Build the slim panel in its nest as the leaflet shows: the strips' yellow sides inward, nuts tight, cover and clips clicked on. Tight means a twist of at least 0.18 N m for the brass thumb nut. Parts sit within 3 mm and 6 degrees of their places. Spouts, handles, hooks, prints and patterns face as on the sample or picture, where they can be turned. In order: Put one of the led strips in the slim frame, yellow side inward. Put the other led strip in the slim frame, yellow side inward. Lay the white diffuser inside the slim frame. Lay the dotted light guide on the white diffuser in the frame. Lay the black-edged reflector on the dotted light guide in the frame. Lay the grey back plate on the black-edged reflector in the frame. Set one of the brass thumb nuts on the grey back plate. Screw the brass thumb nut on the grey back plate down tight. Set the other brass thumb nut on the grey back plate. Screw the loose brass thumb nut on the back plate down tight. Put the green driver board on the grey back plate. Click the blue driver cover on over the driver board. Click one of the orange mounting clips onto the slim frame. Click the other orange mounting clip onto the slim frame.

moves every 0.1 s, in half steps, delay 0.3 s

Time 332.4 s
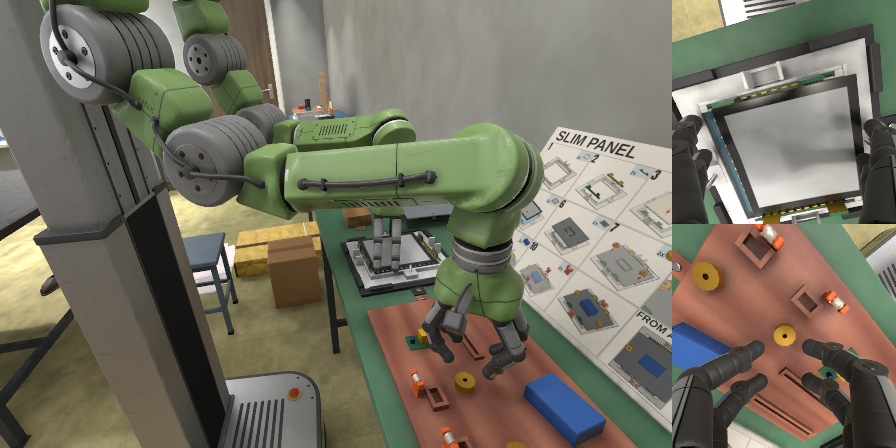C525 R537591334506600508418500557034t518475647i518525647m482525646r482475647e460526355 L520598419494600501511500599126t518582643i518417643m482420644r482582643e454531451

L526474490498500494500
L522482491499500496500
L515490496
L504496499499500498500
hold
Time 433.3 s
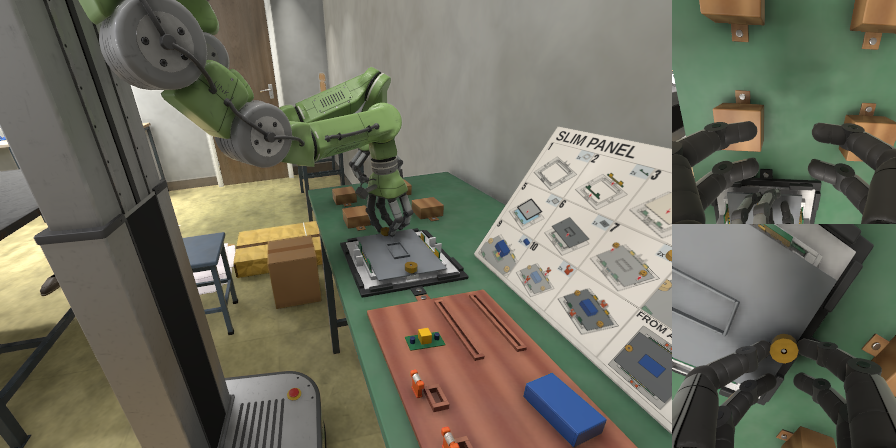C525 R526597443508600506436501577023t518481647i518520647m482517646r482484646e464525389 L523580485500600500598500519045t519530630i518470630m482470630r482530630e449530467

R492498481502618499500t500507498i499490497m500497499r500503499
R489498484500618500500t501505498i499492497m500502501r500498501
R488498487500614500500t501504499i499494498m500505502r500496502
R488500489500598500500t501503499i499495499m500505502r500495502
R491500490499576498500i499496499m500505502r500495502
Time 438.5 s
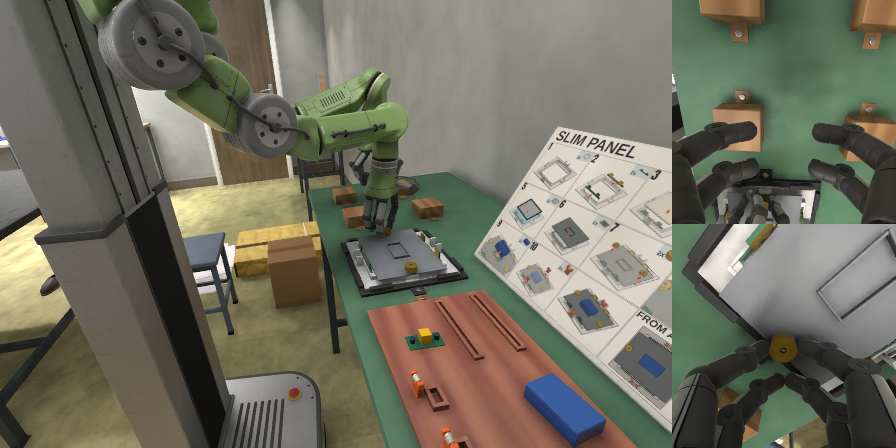C525 R519597443492599506448501415021t518481647i518519646m482506646r482494646e466522390 L523580485500600500598500519045t519530630i518470630m482470630r482530630e449530467

R498498499502502499500i500455470r500540467
R500498500502522499500m500460468
R503498503500546500500
R503498503500558500500
R503498503500558500500
R503498503500558500500
R505498503500560500500
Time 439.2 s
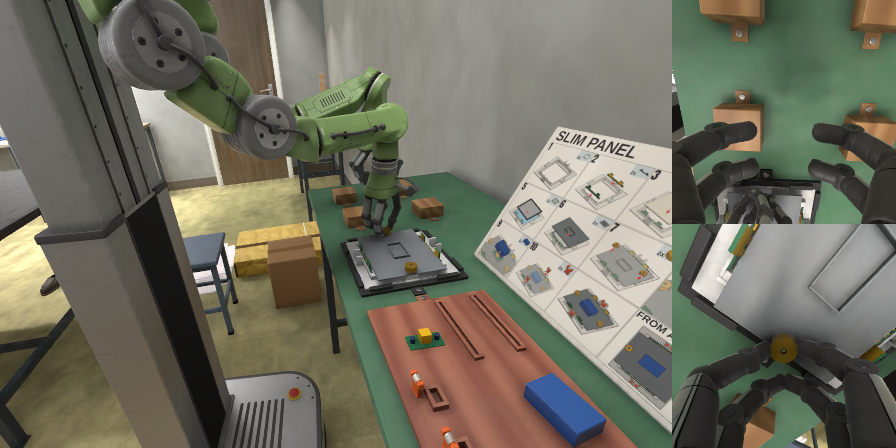C525 R520597444493599508431501427018t517483646i518517646m482505645r482496645e466522390 L523580485500600500598500519045t519530630i518470630m482470630r482530630e449530467

R504498501500560500500
R504498501500556500500
R502498499500536500500
R498496501500516500500
hold
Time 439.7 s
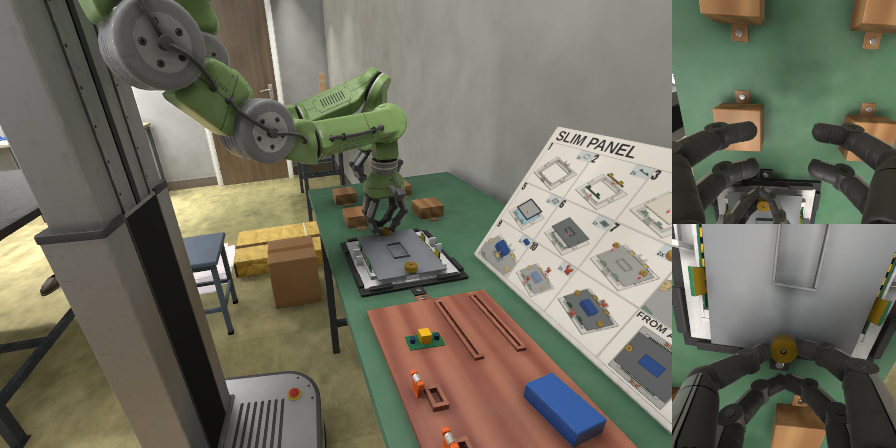C525 R522597445498599510404501471019t516483646i518517646m482505645r482496645e465523389 L523580485500600500598500519045t519530630i518470630m482470630r482530630e449530467

Rt503533481i499455470
R499498498501504498500i499455470
R499498498501516498500i498455470
R501498498500528500500i498455470
R503498497500534500500i498455470
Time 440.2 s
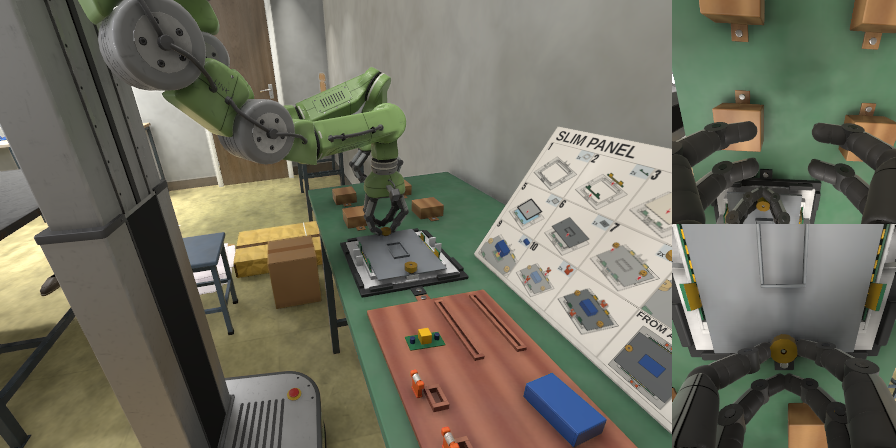C525 R522597445499599510402500482019t517483646i518518646m482505645r482496645e465524389 L523580485500600500598500519045t519530630i518470630m482470630r482530630e449530467

R503498497500534500500i498456471
R499498498500524500500i498455471
Ri498455470
Ri498456471
Ri498456471
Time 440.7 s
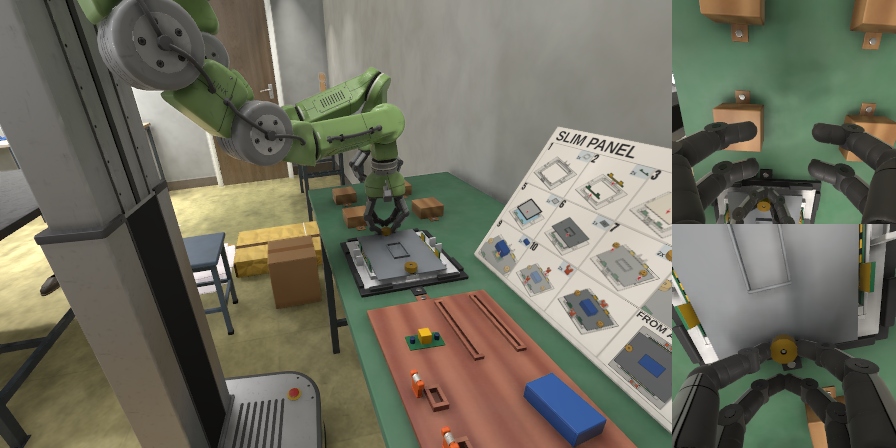C525 R524597445501599510400501505018t516483646i518517646m482505645r482496645e464524388 L523580485500600500598500519045t519530630i518470630m482470630r482530630e449530467

Rt502526487i498464480m500468478r500532478
Rt501509496i499486495m500488494r500512494
Rt500499500i500500501m500500501r500499500
Ri500501500m500501500
R499498498t501499500i500502500m500501500r500499500
Rt501499499i500502499m500502499r500499499
Rt501495500i500505500m500507500r500494500
Rt501491500i500509500m500516501r500484501
